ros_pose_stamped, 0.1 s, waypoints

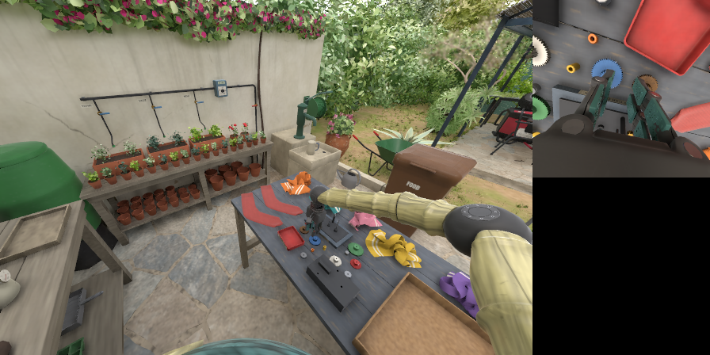R 756 248 64, 0 0 -100, 30 95 0, 33. Base. Camera 120 55 809, 65 51 -56, 62 -78 0
pose: {position: {x: 0.7557, y: 0.2482, z: 0.0636}, orientation: {x: 0.153, y: 0.988, z: -0.001, w: 0.002}}
gripper: {position: 0.0326}
base: {forward: 0.0000, left: 0.0000, turn_left: 0.000}

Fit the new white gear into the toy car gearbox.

pose: {position: {x: 0.7361, y: 0.1915, z: 0.0617}, orientation: {x: 0.158, y: 0.987, z: -0.003, w: -0.002}}
base: {forward: 0.0001, left: 0.0000, turn_left: -0.001}
